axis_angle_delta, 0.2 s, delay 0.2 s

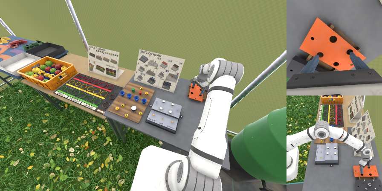R 752 -102 59, 11 -13 -99, 79 62 0, 93. Base. Camera -2 172 737, 62 19 -77, 29 -96 0

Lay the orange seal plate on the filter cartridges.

position: 0.1 0.0 -0.3; rotation: -0.44 -0.74 0.50 0.1
base: 0.0 0.0 0.0
